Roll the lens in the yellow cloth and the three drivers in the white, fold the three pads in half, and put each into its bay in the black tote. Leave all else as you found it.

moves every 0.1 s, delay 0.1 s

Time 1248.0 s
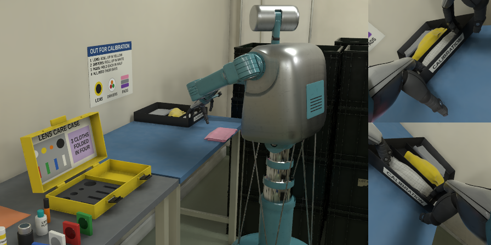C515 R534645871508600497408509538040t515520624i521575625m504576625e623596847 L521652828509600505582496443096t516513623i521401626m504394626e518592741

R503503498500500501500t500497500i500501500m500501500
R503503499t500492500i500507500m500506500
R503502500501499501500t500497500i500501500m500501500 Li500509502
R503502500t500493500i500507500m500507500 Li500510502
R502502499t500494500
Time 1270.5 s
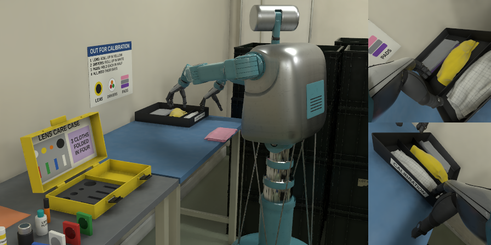C515 R542646871516598494407517534096t516488623i521599626m504606625e625600845 L493631838509600503585494448069t515495625i521411626m504411625e521574751

Ri500492501
Ri500493501
Ri500494501
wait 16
Ri499493501
hold
hold
hold
hold
Ri500492502
hold
hold
hold
hold
Ri501493501
hold
hold
hold
hold
hold
hold
hold
hold
Ri499492502
hold
hold
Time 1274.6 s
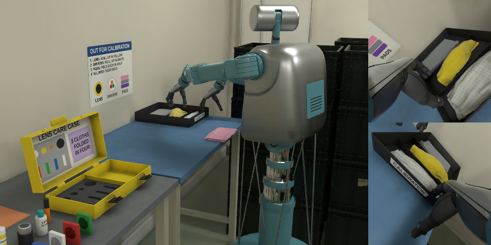C515 R542646871516598494408517534096t516488623i521599626m504606625e626600845 L493632838509600503585494448069t515495625i521411626m504411625e521574751

Ri500492501
hold
Ri500493501
Ri500494501
hold
Ri500493501
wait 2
Ri500492502
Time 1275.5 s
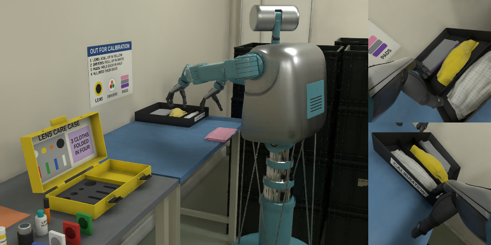C515 R542646871516598494408517534096t516488623i521599626m504606625e626600845 L493632838509600503585494448069t515495625i521411626m504411625e521574751

hold
Ri500491502
hold
Ri500492501
hold
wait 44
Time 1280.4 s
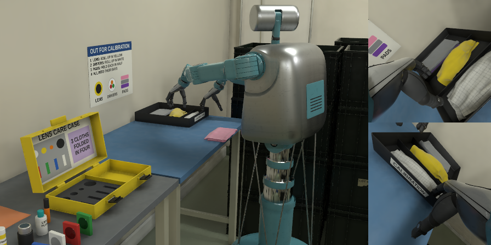C515 R542646871516598494408517534096t516488623i521598626m504606625e625600845 L493632838509600503585494448069t515495625i521411626m504411625e521574751

hold
hold
hold
hold
hold
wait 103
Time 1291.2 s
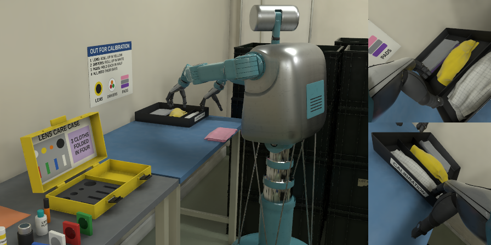C515 R542646871516598494408517534096t516488623i521598626m504606625e626600845 L493632838509600503585494448069t515495625i521411626m504411625e521574751

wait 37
R502501499
R501503499
R501504500
R502505500
R501506499i499492502
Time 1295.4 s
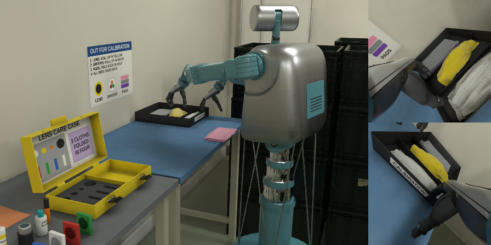C515 R542647871516599494408517534096t516488623i521597626m504606625e625600845 L493631838509600503585494448069t515495625i521411626m504411625e521574751

R501506499
R501506499i500493501
R501506500
R501505499
R501505499i500495501
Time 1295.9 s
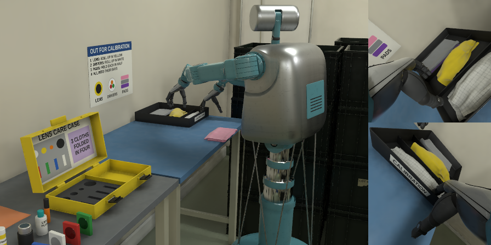C515 R542650872516599494408517534096t516488623i521596626m504606625e625601844 L493631838509600503585494448069t515495625i521411626m504411625e521574751

R501504499i500494501
R500503500
R499503500
R498502500
R497501501
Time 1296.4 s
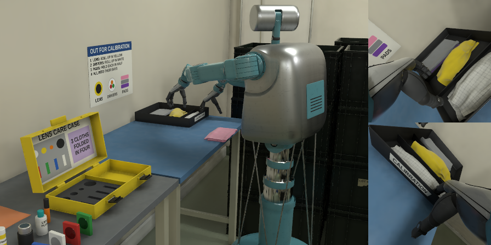C515 R542651872516598494408517534096t516488623i521595627m504606625e624601844 L493631838509600503585494448069t515495625i521411626m504411625e521574751

R496501502
R496500502i500498501
R497500502i500505500
Ri501512498
Ri501512497
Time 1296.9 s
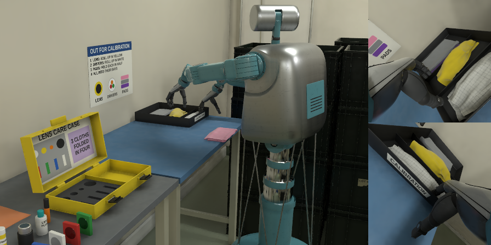C515 R540651873517598494408518534096t516488623i521595627m504606625e622600844 L493631838509600503585494448069t515495625i521411626m504411625e521574751

Ri500509497
hold
Ri500502499
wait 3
R500498500
R499496500
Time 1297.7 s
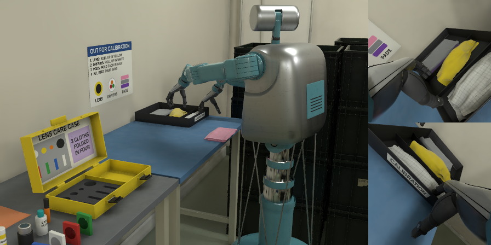C515 R540651873517598494408518534096t516488623i521601626m504606625e622600844 L493631838509600503585494448069t515495625i521411626m504411625e521574751

R499493500
R499492500
R499491501
R499490501t499501500i500504499
R498489500
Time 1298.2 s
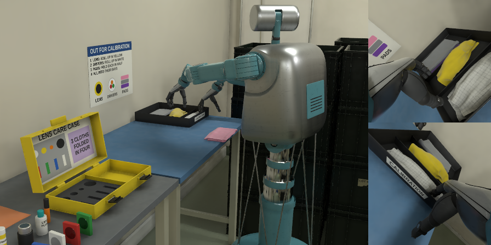C515 R540648873517598494408518534096t516488623i521601626m504606625e622599844 L493631838509600503585494448069t515495625i521411626m504411625e521574751

R498489500t500502501i500502500m500498500
R497487501499501500500
R496486501t500502501i500499501m500497500
R496486501500501500500
R496487501t500502501i500498501m500498500
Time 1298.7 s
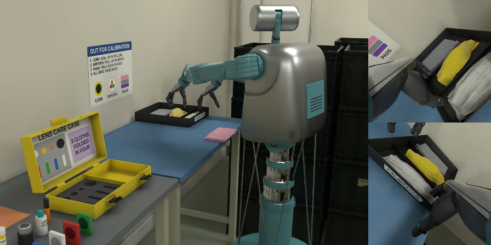C515 R538641873516598493408518534096t515490624i521604625m504604625e620597845 L493631838509600503585494448069t515495625i521411626m504411625e521574751

R497489502t500505501i500497501m499500500
R498492501t500508502i500496501m500499500
R499496500t500501500i500502499
R499498500t500497499i500502499
hold
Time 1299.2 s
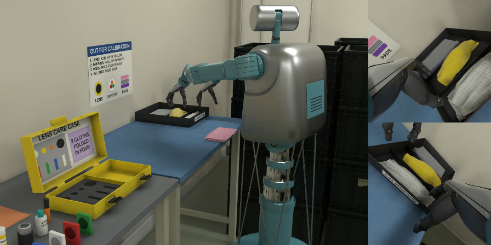C515 R537636874516598493408518535090t515496625i521599626m504602625e619595846 L493631838509600503585494448069t515495625i521411626m504411625e521574751

R500500501500501500500
hold
R500500500
hold
B494497504
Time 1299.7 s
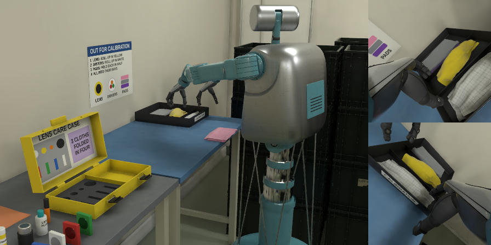C515 R537636874516598493408518536096t515492624i521602625m504602625e618595846 L493631838509600503585494448069t515495625i521411626m504411625e521574751

B482491510
L502499500500500501500 B470484517
B460478522
B453475527
B449473530
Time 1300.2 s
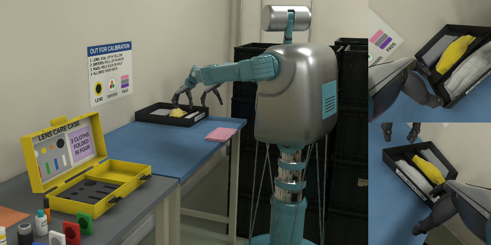C515 R545636866517598494406518530096t515492624i521602625m504602625e626595843 L503632827508600504588495453069t515495625i521411626m504411625e533574744

B448472530
B451472528
B456475526
B463480522
B473486516
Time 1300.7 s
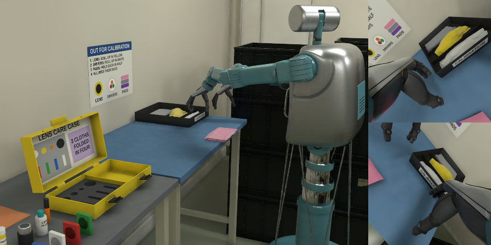C515 R561636852517598496404518520096t515492624i521602625m504602625e644595838 L524631809507600504593495463069t515495625i521411626m504411625e563574729

B485492509
L498501500
hold
hold
hold
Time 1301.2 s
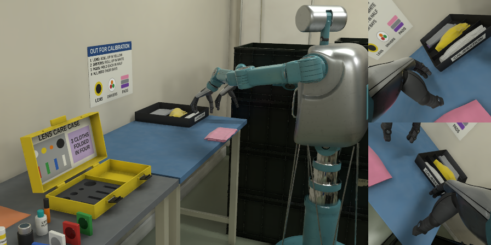C515 R564636849517598496403518518096t515492624i521602625m504602625e649595837 L527632805507600504594495466069t515495625i521411626m504411625e572574725

hold
hold
hold
R499499496501501503500t500503501i500498501 L502500496500501502500
R498497491501502505500t500504500i500496500m500498500 L504500491501502504500
